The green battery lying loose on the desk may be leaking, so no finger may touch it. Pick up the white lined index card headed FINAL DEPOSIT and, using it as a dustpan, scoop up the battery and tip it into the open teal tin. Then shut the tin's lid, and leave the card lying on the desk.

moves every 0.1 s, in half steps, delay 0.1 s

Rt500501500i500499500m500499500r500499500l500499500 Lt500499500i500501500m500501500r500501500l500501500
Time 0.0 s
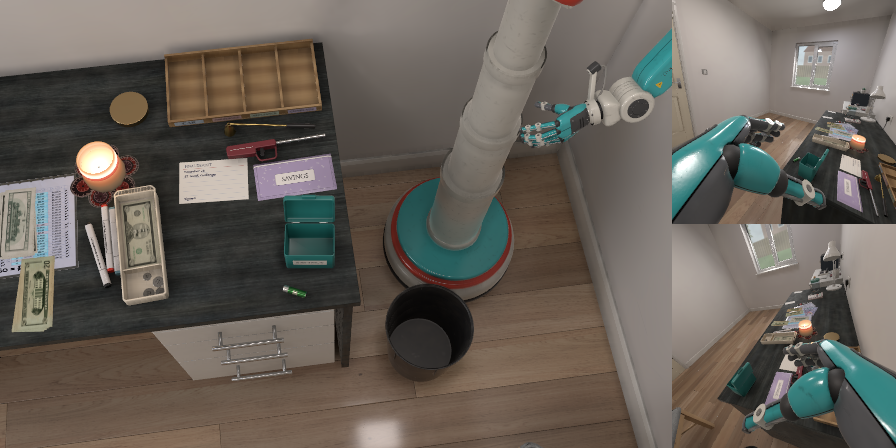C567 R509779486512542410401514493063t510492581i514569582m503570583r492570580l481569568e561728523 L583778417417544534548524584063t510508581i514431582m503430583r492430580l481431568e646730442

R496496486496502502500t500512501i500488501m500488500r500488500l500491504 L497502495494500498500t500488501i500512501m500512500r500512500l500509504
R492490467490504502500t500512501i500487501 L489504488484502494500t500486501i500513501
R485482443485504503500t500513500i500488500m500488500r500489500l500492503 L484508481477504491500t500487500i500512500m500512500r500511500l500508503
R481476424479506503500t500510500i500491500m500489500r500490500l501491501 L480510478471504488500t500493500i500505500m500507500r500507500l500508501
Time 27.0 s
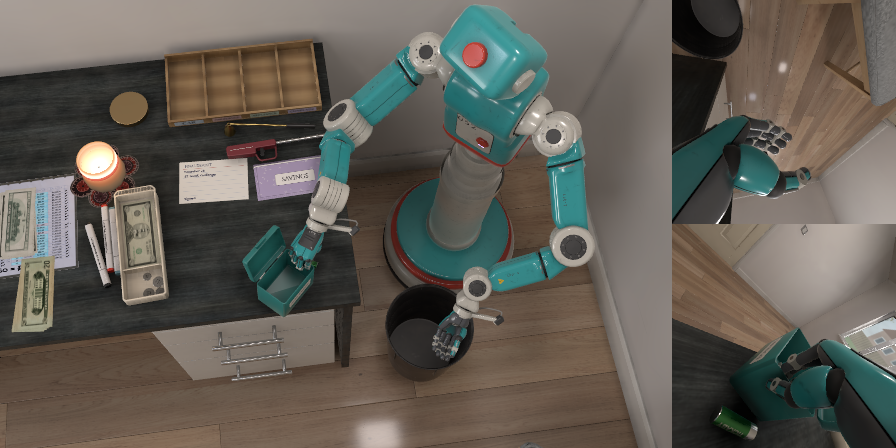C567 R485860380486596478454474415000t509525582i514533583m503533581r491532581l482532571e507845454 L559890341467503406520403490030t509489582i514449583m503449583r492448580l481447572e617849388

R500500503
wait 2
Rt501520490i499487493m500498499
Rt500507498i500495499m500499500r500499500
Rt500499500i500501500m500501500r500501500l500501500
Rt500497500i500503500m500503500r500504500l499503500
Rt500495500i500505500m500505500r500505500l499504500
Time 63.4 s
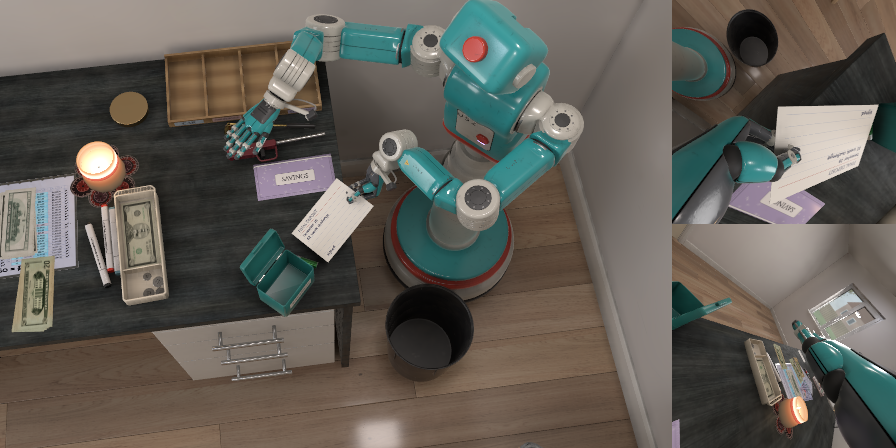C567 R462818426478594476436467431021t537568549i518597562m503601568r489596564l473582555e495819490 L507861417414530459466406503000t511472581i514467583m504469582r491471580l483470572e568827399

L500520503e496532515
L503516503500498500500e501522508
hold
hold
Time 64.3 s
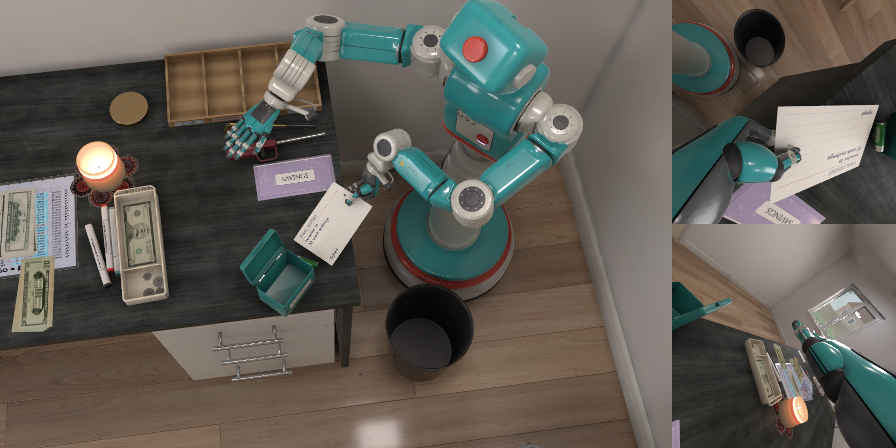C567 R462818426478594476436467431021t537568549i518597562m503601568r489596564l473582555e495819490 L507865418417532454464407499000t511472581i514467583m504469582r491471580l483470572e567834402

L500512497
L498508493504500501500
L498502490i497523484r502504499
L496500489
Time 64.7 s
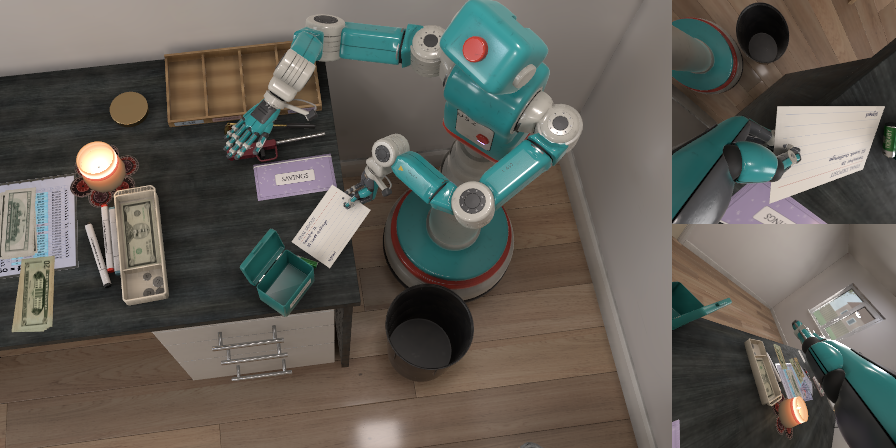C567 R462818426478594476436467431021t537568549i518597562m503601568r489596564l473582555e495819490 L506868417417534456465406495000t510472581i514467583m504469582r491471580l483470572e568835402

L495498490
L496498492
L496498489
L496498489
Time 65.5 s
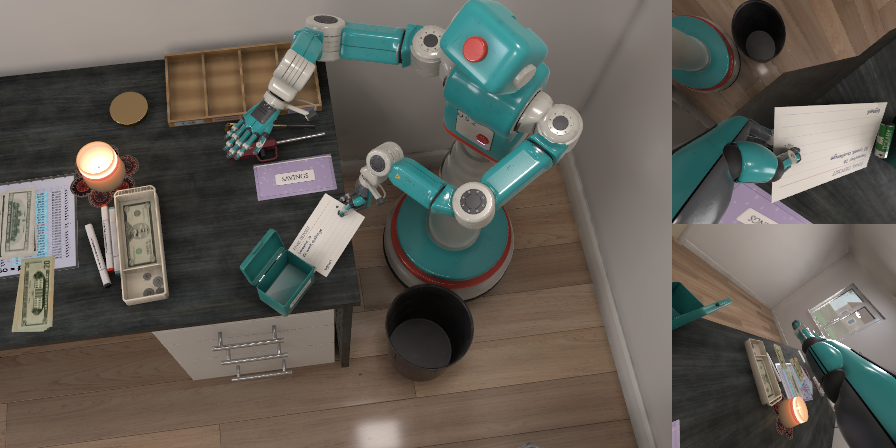C567 R462818426478594476436467431021t537568549i518597562m503601568r489596564l473582555e495819490 L503868413417534456465406495000t510472581i514467583m504469583r493471581l483470572e568835402

L496500489
L496498492
hold
L503498500t501470478r500504497
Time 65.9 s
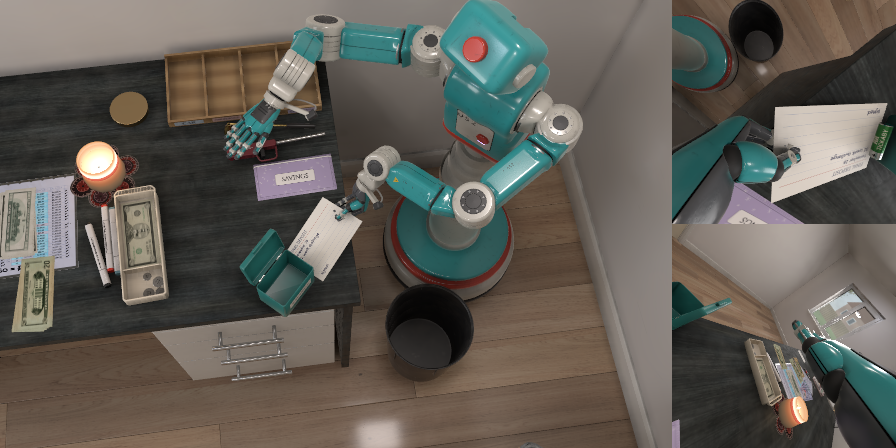C567 R462818426478594476436467431021t537568549i518597562m503601568r489596564l473582555e495819490 L501869410417534456465406495000t510472581i514467583m504469583r493471581l483470572e568834402

hold
hold
L504500498495500503500
L506498500489502507500r502505498
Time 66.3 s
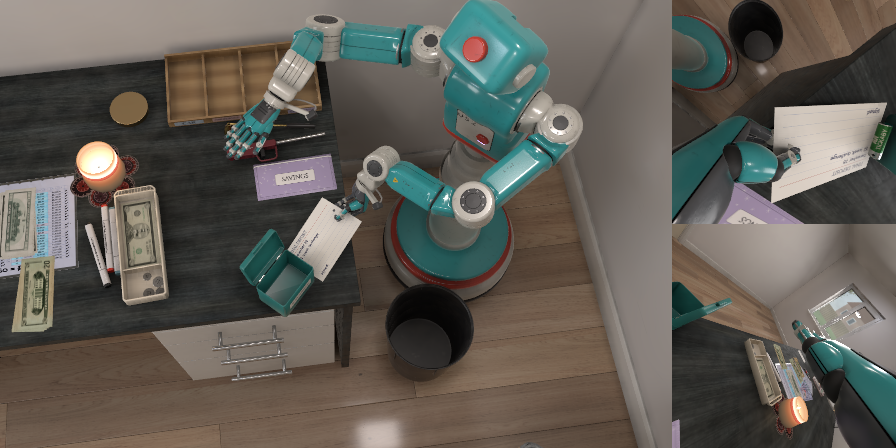C567 R462818426478594476436467431021t537568549i518597562m503601568r489596564l473582555e495819490 L501868410417534456465406495000t510472581i514467583m504469583r491471580l483470572e568834402

L506498500487502510500
L504498498488502511500e506514500
L504498498487504510500
L507496498488502508500e504514501
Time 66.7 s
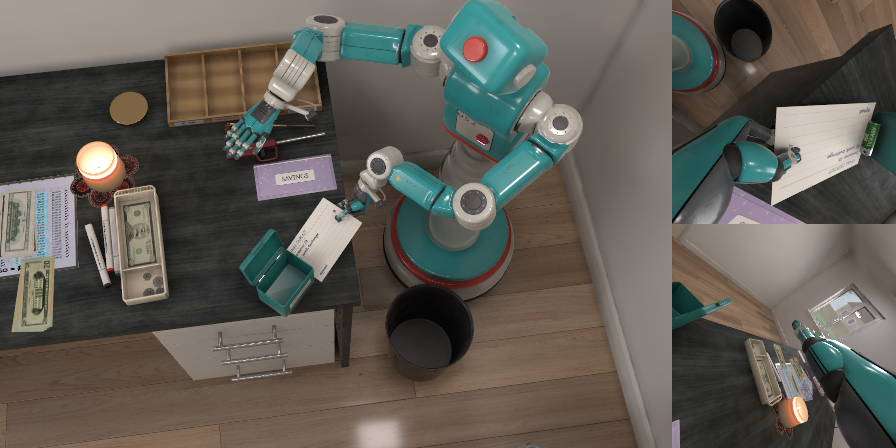C567 R462818426478594476436467431021t537568549i518597562m503601568r489596564l473582555e495819490 L501868410414525455471404503000t510472581i514467583m504469582r491472580l483470572e569836402

L505492497492502506500
L504490498493502505500
L503492500
hold
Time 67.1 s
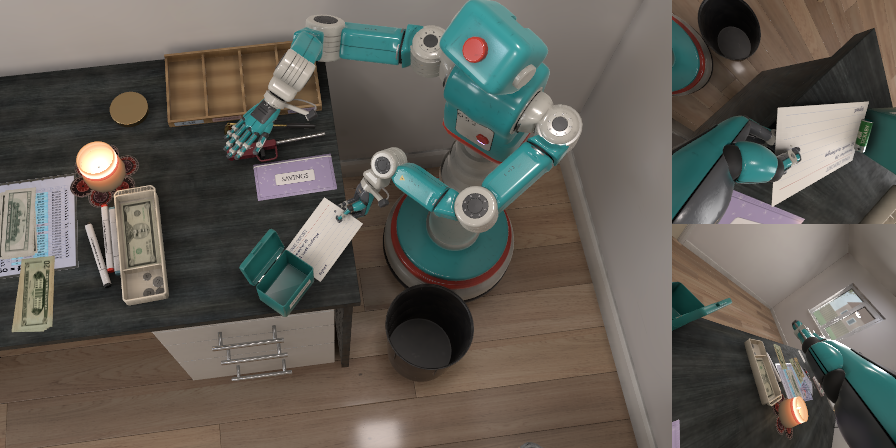C567 R462818426478594476436467431021t537568549i518597562m503601568r489596564l473582555e495819490 L502867409413518455475404510000t510472581i514467583m504469582r491472580l483470572e570837401

hold
hold
hold
L502484501503498497500
L502472504504498495500
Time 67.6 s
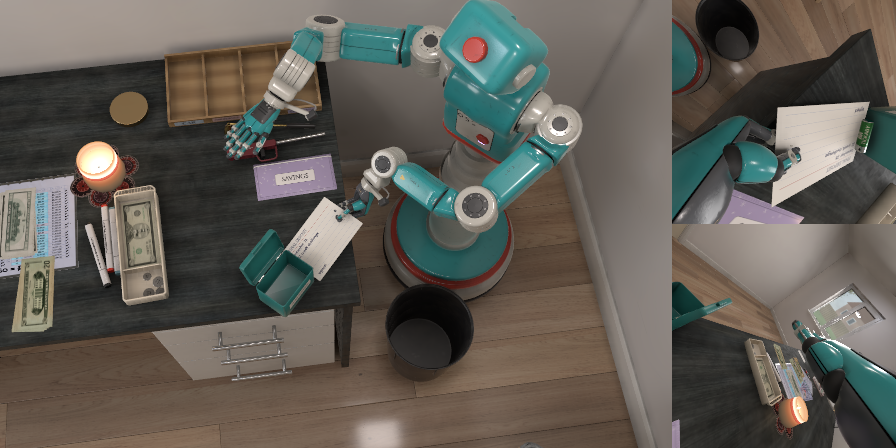C567 R462818426478594476436467431021t537568549i518597562m503601568r489596564l473582555e495820490 L502866409413518455475404510000t510472581i514467583m504469582r491472580l483470572e570837401

L503468503503498497500
L506470500
L507470498
L508472496
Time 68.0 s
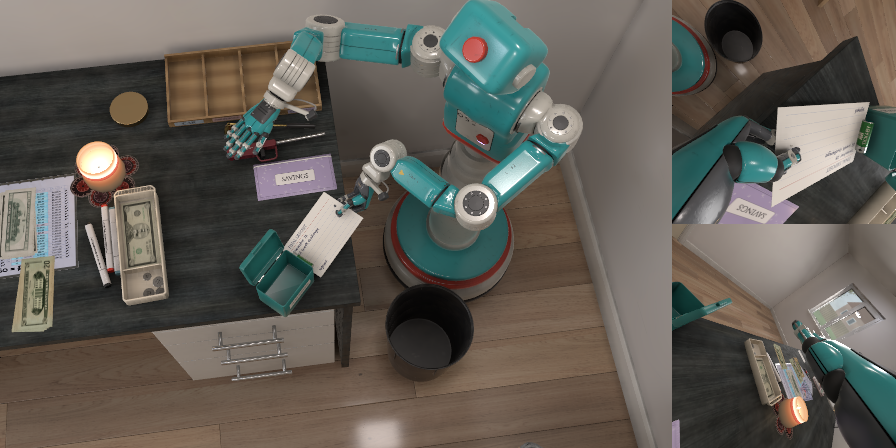C567 R462818426478594476436467431021t537568549i518597562m503601568r489596564l473582555e495819490 L502860409414520454473404508000t510472581i514467583m504469582r491472580l483470572e569834401

L507472498
L507474498
L504478498
L503480500
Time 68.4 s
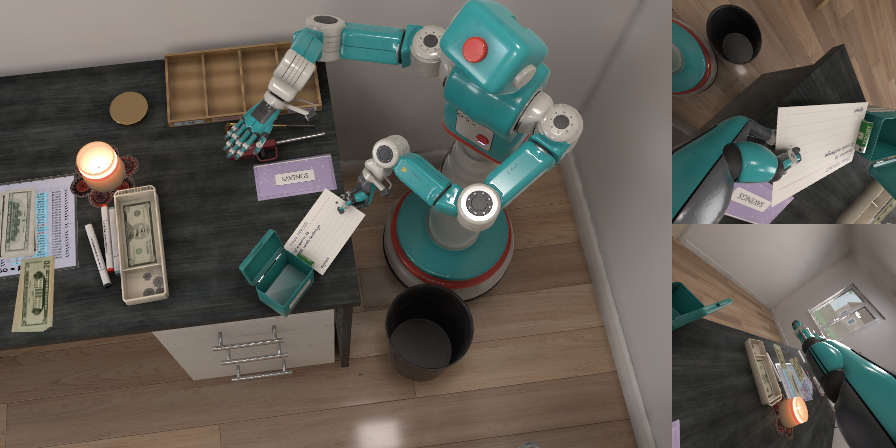C567 R462818426478594476436467431021t537568549i518597562m503601568r489596564l473582555e495820490 L503855409414520454473404509000t511472581i514467583m504469582r491472580l483470572e569831399

L503480500t500470478i496524484m499506496r502504497
L503480500500500500500e500484497
L503480500e496476499
L503480503i496523484m499509494r501503498e498480499
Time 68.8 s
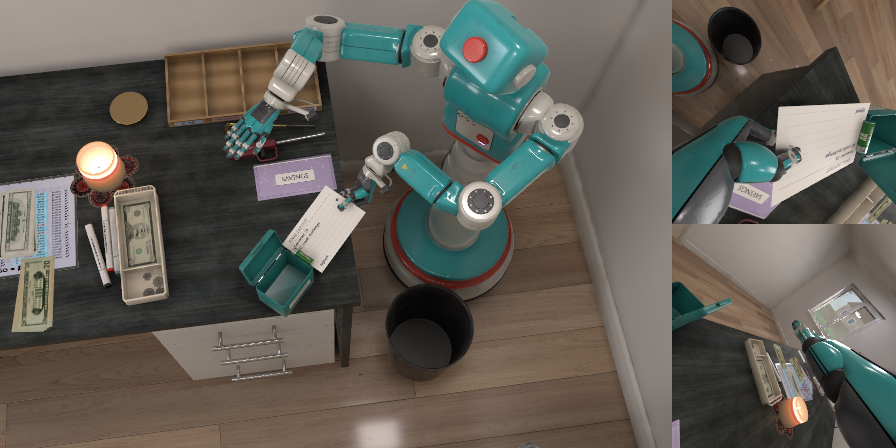C567 R462818426478594476436467431021t537568549i518597562m503601568r489596564l473582555e495819490 L503851408414521454473404508000t511472581i514467583m505469582r492473580l483470572e569828399

L503480503e496486502
L503482500m499507496
Lm500503499r502505498
hold
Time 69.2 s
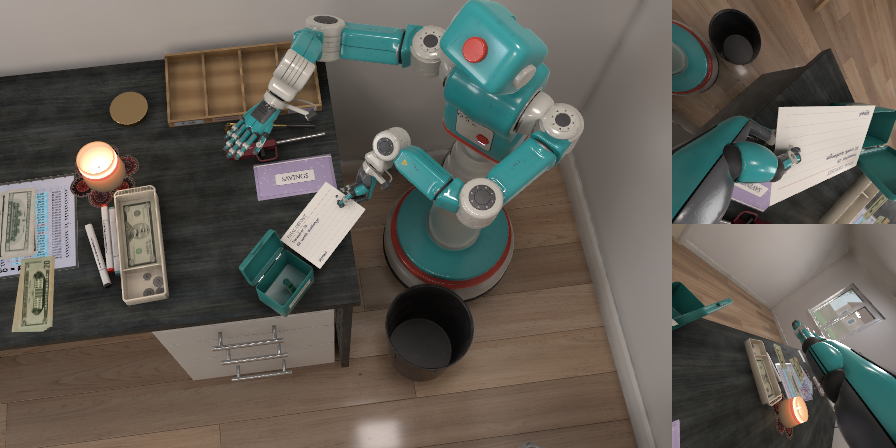C567 R462818426478594476436467431021t537568549i518597562m503601568r489596564l473582555e495820490 L502847408414521454473404508000t510473581i514468583m503469582r491472580l483470572e568824399

L504498501
hold
hold
hold
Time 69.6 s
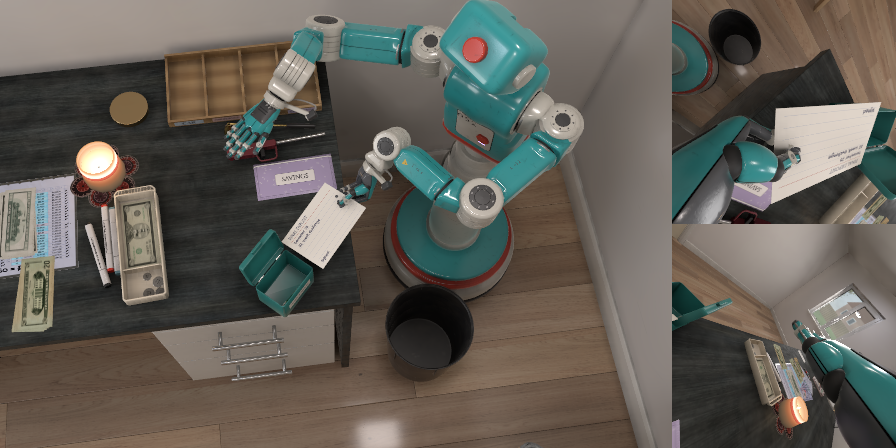C567 R462818426478594476436467431021t537568549i518597562m503601568r489596564l473582555e495820490 L503847408414521454473404508000t510472581i514467583m502469583r491471581l483470572e568824398

Lr503506496
Rt502499500i500498502
Rt512488507i499493508m500497502r500499501
Rt514469520i497487513m499487510r501493507l501498503
Rt500450529i497481515m499477513r502487510l503496505
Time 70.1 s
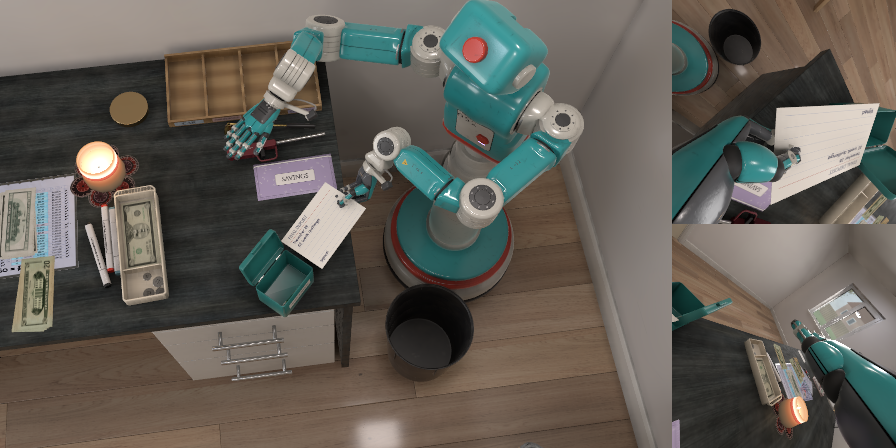C567 R462818426478594476436467431021t540566551i518594565m503601568r489595565l473582555e495820490 L503847408414521454473404508000t510472581i514467583m502469583r491472580l483470572e568824398

Rt472440527i497481512m500476511r503478513l506492509
Rt461450515i498485508m500483506r502483509l506491509
Rt471469503m500490502r501488505
Rl502496503
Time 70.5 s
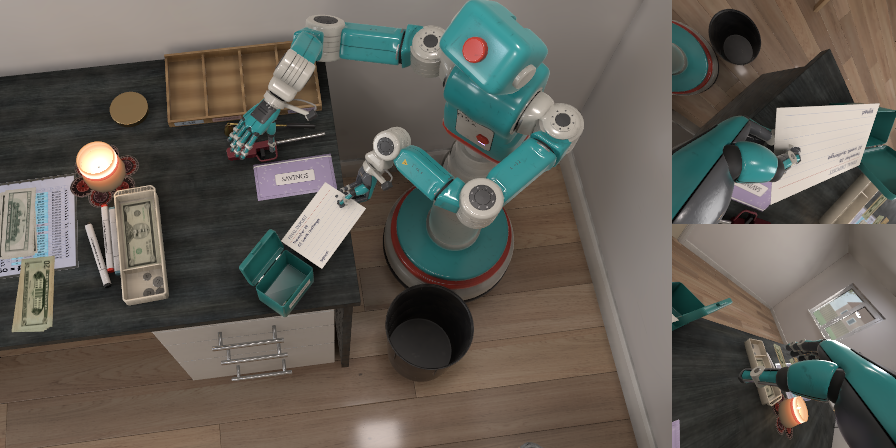C567 R462818426478594476436467431052t534513582i514575580m503577582r491578577l478576562e495820490 L503847408414521454473404508000t510472581i514467583m502469583r491472580l483470572e568824398

Rt494495498l501497502
Rt496512500i500488501m500487500r500487501l501490505 L514498502
Rt497514501r500487500 L534498500
R512502492500498500500t499514501i500488500m500489500r500488500l501489503 L556500495
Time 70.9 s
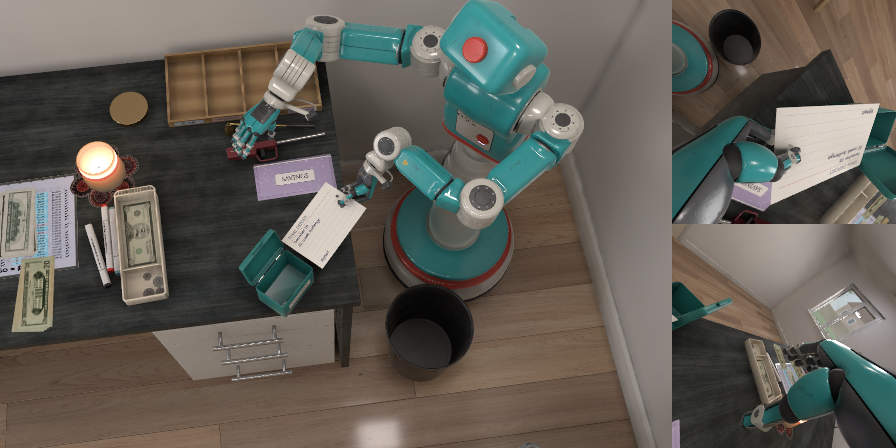C567 R462818426478594476436467431062t511495582i514567583m503567583r492568580l481566569e495820490 L503847409414520454473404508000t510472581i514467583m502469583r491472580l483470572e569824398

R526510475501494498500t500510500i500491500m500489500r500490500l500495501 L573504488503502500500
R540518456501492498500t500503500i500496500m500495500r500495500l500496500 L580514476503506500500
R553526440503488500500t500504500i500496500m500495500r500495500l500500499 L580524461503508500500
R561530431503486500500t500505499l500498499 L580530449503510500500
